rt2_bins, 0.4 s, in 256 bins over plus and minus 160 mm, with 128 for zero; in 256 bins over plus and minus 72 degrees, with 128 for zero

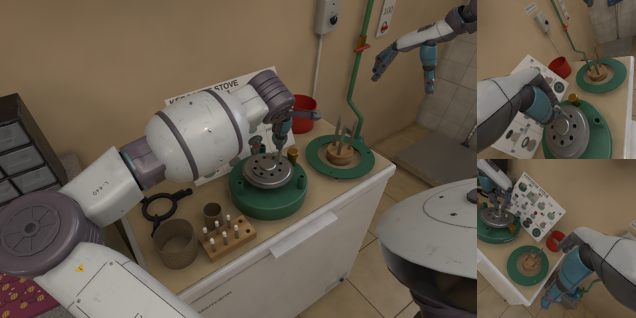R 595 -439 323, -1 0 -100, 94 34 -1, 119, tips 21 -14 152, 30 130 154, 6 130 155. L 667 -80 212, 6 -4 -100, -76 64 -7, 0, tips 21 -47 153, 24 -71 155, 9 -55 78. Camera 143 308 720, 68 -33 -66, -48 -88 -5

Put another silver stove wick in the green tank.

0 128 128 128 128 128 128 0 128 128 128 128 128 128 128 128 128 129 125 125 128 128 127 255 128 128 128 128 128 128 128 128 128
